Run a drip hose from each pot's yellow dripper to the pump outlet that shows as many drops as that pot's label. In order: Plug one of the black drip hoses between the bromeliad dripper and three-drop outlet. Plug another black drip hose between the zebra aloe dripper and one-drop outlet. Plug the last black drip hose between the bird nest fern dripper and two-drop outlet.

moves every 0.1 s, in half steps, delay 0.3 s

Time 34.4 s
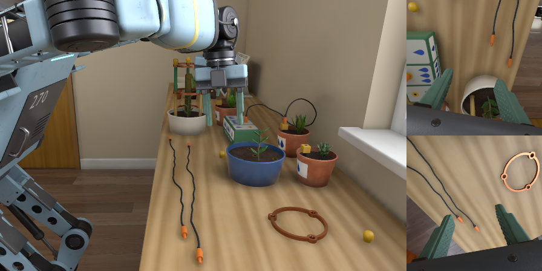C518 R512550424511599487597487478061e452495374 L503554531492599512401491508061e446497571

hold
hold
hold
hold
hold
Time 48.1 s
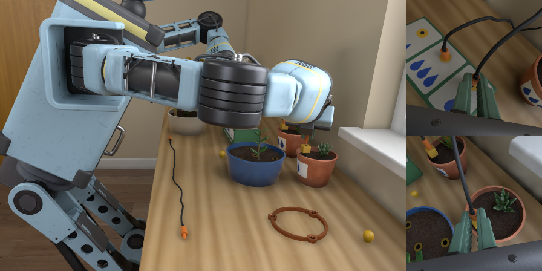C518 R573568462525570566593500464009e509520366 L545579539552569550569501428009e504497574

R498510501 L500508500
R500508500 L500508500
R500508500
hold
R500508500
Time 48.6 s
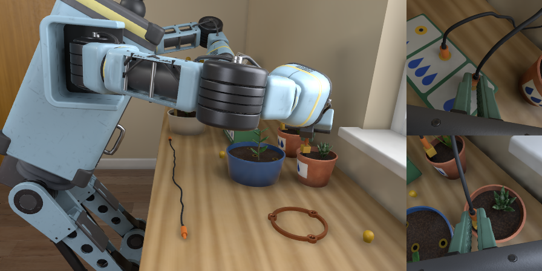C518 R573569462526569567593499464009e509521366 L545580539553569550569500428009e505501575

hold
R500510500 L500508500
R499518498497500502500 L500514500
R501528497495500503500 L500520500498500504500
R500540496493500504500 L498526501496500505500
R500546496491500505500 L497532499495500507500
R500556496490500506500 L497536499494500510500
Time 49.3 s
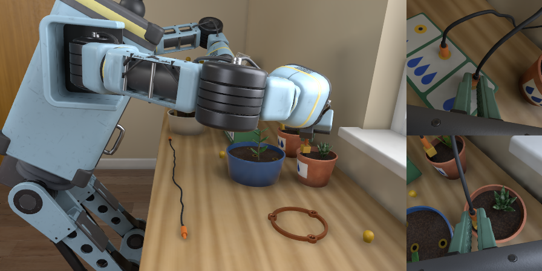C518 R573570462526569567593499464009e509521366 L545581538553568550569500428009e505502575

R499562494489500509500 L497540499493500511500
R500560496
R499552494
R500538496491500508500 L500522500498500508500
R500520496494500506500e504492502 L500512500499500505500
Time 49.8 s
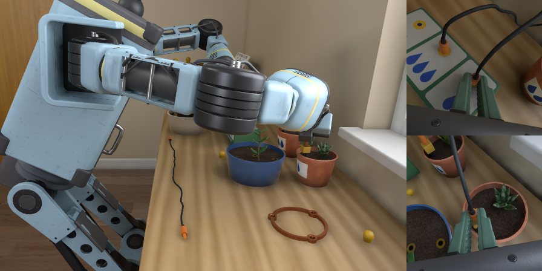C518 R573572462527569567593499464011e509523366 L545583538552569550569499428010e505503575

R501508497496500505500 L501502502499500503500e500490500
R501496497498500504500 L501496502501502502500
R501494497498500501500
L501494502502500499500
hold
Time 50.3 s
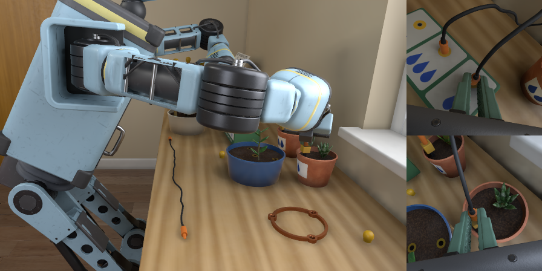C518 R573572462526570567593500464011e509522366 L545583538552569550569500428011e505503575

hold
R498496501502500499522 L500496500501500497522
hold
L497498499
R499504498
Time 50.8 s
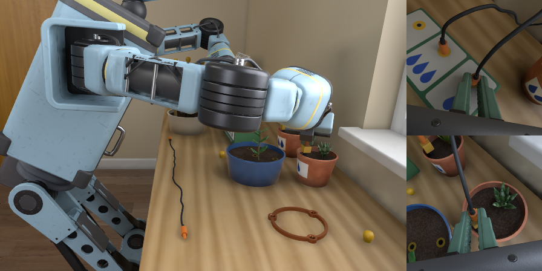C518 R573572462525570566593500464014e509522366 L545583538551570550569501428011e505502575

R500500496 L497498499
R497492490 L493490495
R493480483500500500528 L486478487500500500528
R489466474 L481468479
R489462469496500500500 L477462476500502504500
